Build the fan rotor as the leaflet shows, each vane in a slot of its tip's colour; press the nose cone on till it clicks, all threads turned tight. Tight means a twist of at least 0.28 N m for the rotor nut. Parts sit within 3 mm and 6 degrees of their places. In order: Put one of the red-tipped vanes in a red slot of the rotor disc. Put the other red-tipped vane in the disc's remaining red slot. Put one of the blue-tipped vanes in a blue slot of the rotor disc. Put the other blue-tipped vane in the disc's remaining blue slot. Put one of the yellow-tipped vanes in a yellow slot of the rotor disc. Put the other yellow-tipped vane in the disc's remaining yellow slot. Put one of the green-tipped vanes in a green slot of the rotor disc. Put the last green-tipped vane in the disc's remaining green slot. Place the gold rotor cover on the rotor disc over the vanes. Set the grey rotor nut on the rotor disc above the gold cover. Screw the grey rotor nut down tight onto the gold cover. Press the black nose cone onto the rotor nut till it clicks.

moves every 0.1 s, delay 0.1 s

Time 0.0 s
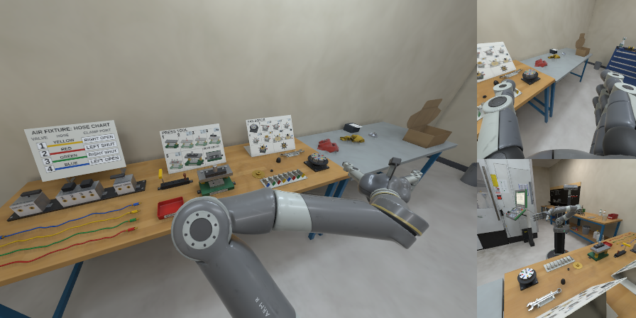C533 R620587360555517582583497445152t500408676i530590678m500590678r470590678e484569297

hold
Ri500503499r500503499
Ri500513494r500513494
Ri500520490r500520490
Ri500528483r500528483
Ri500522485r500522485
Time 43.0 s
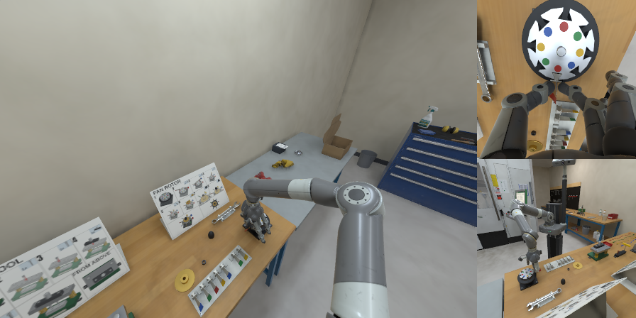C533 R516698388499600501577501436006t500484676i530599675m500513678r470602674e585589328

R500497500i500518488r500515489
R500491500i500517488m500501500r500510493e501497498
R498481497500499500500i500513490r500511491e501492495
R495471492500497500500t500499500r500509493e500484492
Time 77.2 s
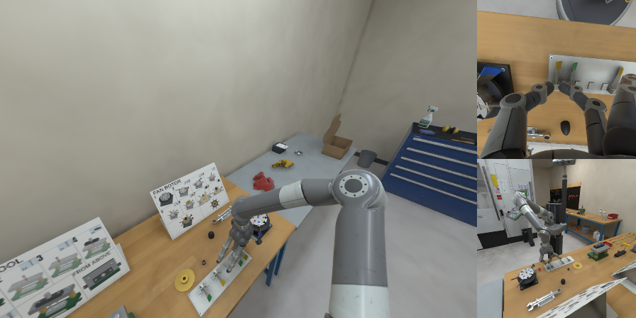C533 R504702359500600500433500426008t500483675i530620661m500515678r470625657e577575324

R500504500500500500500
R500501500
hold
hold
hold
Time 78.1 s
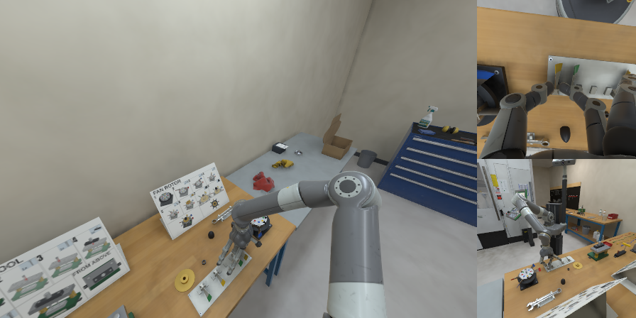C533 R504707360500600499434500425008t500483675i530620661m500515678r470625657e576578326

R500509500e500506504
R500505500
hold
hold
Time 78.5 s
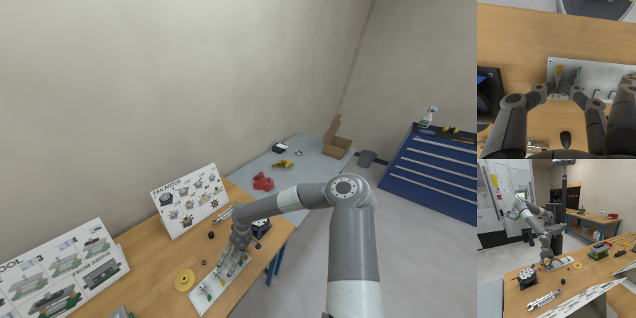C533 R504711360500600500434500425008t500483675i530620661m500515678r470625657e576582328

hold
Rt500504500m500495500
hold
hold
Rt500504500m500495500
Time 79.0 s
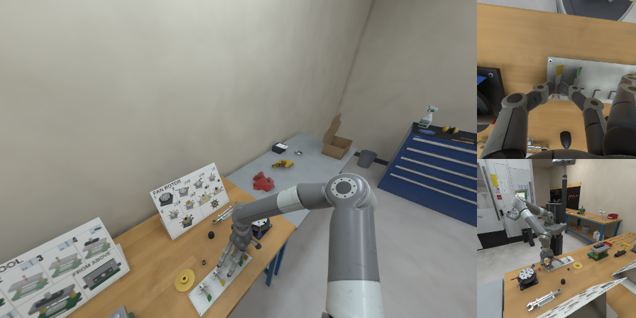C533 R504711360500600500434500425002t500486675i530620661m500511678r470625657e576582328

Rt500502499m500495498r500499501
R500498500t500508496i500501499m500486493r500494505
R500494500t500514493i500498502m500477487r500493506
R500487500t500515492i500494505m500477487r500492506
R501478501500496500500t500515493i500493505m500477488r500492506
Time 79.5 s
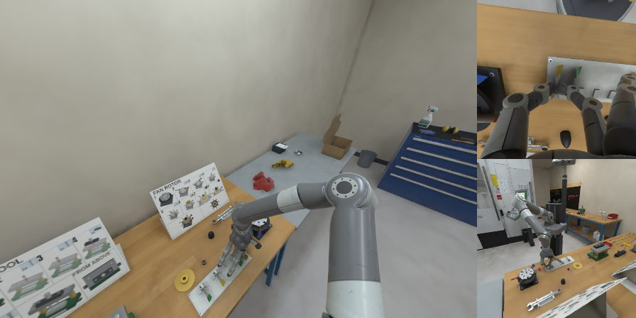C533 R504710360500600500434500425000t500487675i530619662m500509677r470622659e576581327

R501467504500491500500i500493505r500492506e509488488
R502465508499482500500i500495504r500492505e514495490
R503473512499472500500i500494504r500492505e516506496
R503482515498467501500i500496503r500492505e515515502
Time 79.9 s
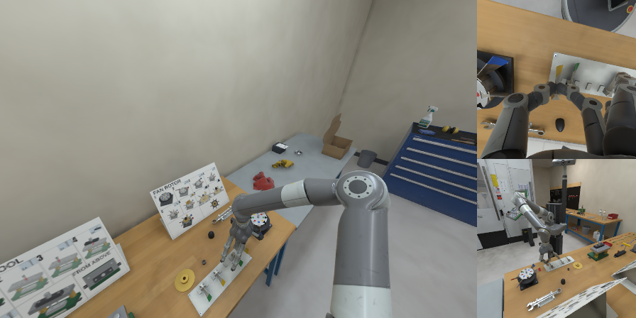C533 R504697362500600500446500416000t500488675i530611668m500508677r470611667e580576323

R503487517498465501500i500499501r500492505e513520506
R504490518499464500500r500492505e510522508
R504492519499465500500r500492504e507522509
R504494519498465500500e504522509
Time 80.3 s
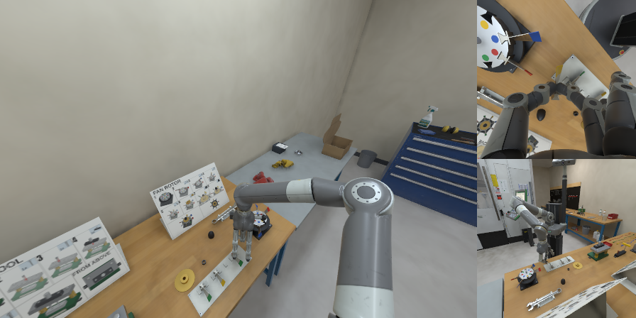C533 R506690368500600497497497400000t500488675i530607671m500508677r470601673e586584325

R504495520499465499500e502522509
R504496520499465499500r500497501e501522509
R504497520499465499500e499521509
R504498520499465499500e498522509
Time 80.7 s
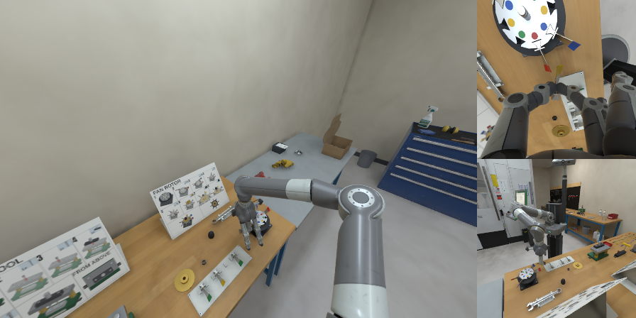C533 R508687377502600495549494413000t500488675i530608670m500508677r470596676e587594329

R504498520500465499500e498521508
R504498520500465499500e496519508
R504498520500466499500e494518508
R504499520500466499500e495520507
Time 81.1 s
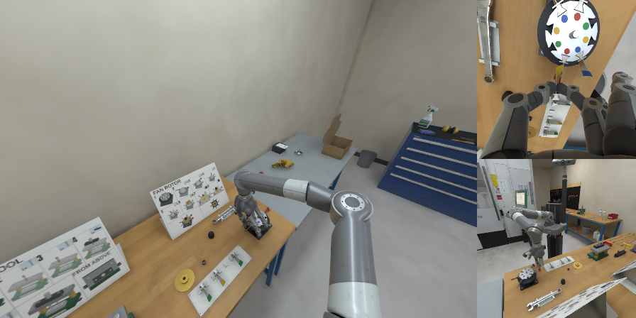C533 R510687386506600496587493452000t500488675i530608670m500508677r470594676e585604333

R504499520500465498500e496521506
R504498519500465498500e495519506
R504498519500465499500e496519505
R504499519501465499500e499521503
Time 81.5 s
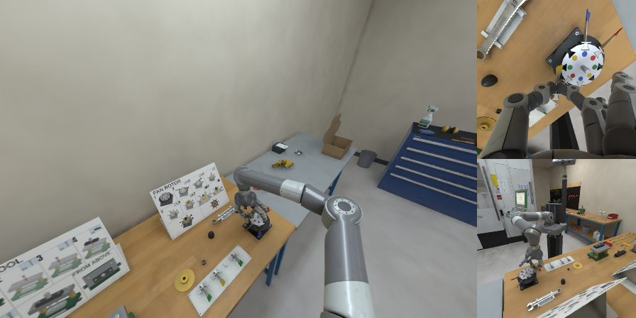C533 R511686395510600499599490504000t500488675i530608670m500508677r470594676e583613336

R505499520502465499500e499521503
R505500521501466499500e497521503
R505501522501467498500e497523502
R505505521502474499500
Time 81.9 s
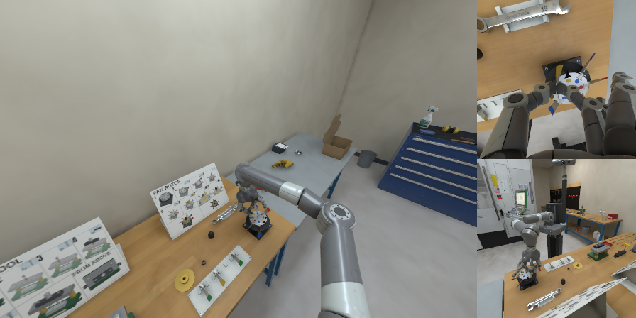C533 R513685405510599505583489555000t500488675i530608670m500508677r470594676e582622337

R504510518502484500500
R503512511501493500500
R501507505
R500504501501500500500
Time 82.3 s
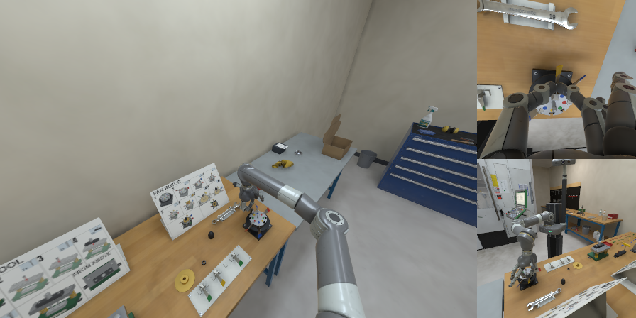C533 R515690412509599509565488575000t500488675i530608670m500508677r470594676e580630338

hold
hold
hold
R500500499
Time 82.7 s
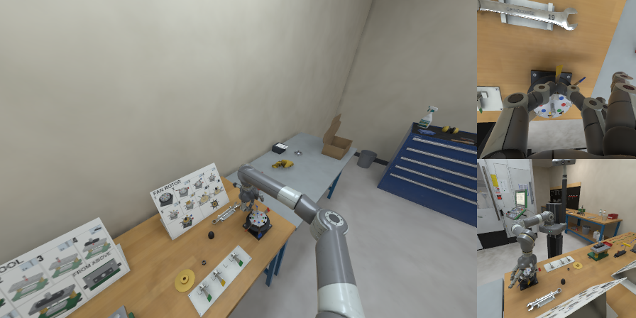C533 R515691413509599509565487575000t500488675i530608670m500508677r470594676e580631338

R501501499499500500500
R501502500
R500503500499500501500
R500504499
R501505500500500500500
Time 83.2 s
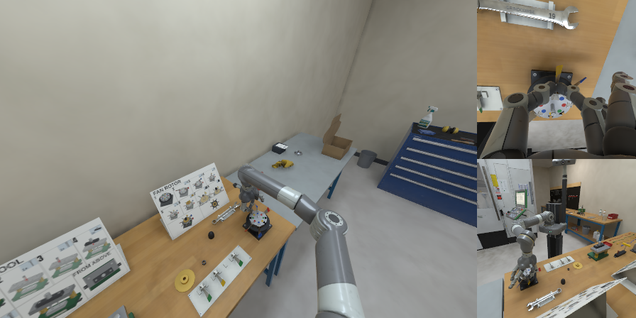C533 R515692412508599508565489575000t500488675i530608670m500508677r470594676e580632338

R500505500
R500506500e499508500
R501506499
R501505499
